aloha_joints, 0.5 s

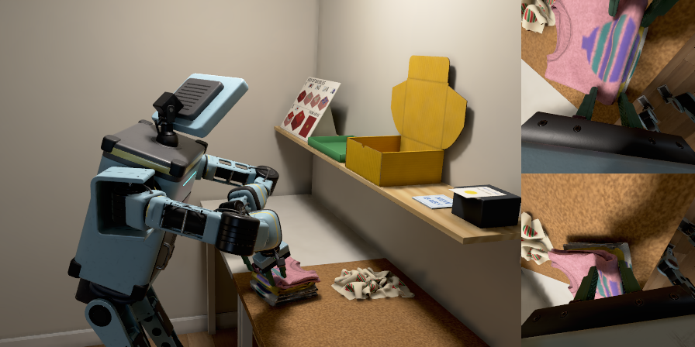R joints 107 27 -109 114 -112 54 143, 429 -22 899, 19 32 -93, -72 -59 -35, 38. L joints 93 23 -100 131 50 -100 59, 346 75 900, 38 9 -92, -70 -62 -35, 38. Torso joints 467. Base. Camera 512 -1498 1636, -9 96 -25, 99 10 1
[1.629, 0.394, -1.753, 2.284, 0.868, -1.744, 1.027, 0.34, 1.866, 0.475, -1.900, 1.983, -1.961, 0.946, 2.500, 0.34, 0.467, 0.000, 0.000, 0.000]

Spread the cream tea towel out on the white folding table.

[1.617, 0.413, -1.712, 2.290, 0.924, -1.691, 1.011, 0.54, 1.888, 0.463, -1.899, 1.967, -1.842, 0.999, 2.443, 0.54, 0.468, 0.000, 0.000, 0.000]
